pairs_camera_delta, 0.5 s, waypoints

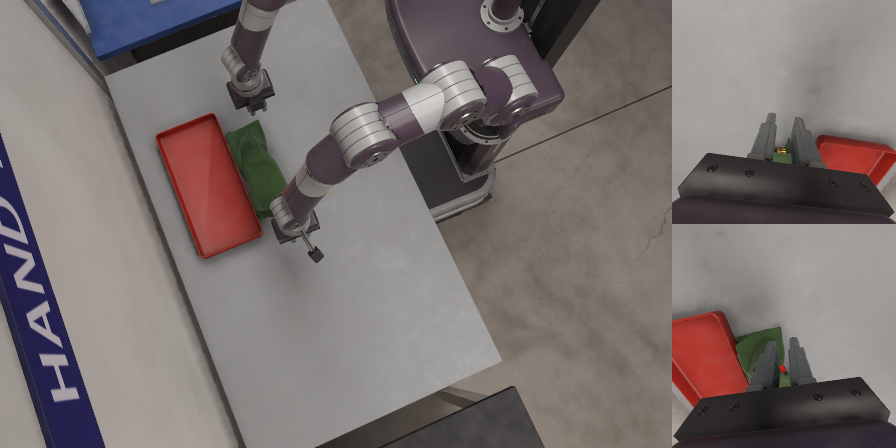R -190 -282 1470, 2 22 98, 93 -37 6, 18. L -85 22 1419, 2 22 98, -93 37 -6, 24. Base. Camera 1462, -1 -22 -98

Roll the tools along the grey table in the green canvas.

R: position x=-48 y=+36 z=+23 rotation rx=-0.4 ry=-0.8 rz=+0.3 grip=+6 | L: position x=-70 y=-77 z=+30 rotation rx=+0.4 ry=-0.4 rz=+0.1 | base forward=+0 left=+0 turn_left=+0.0
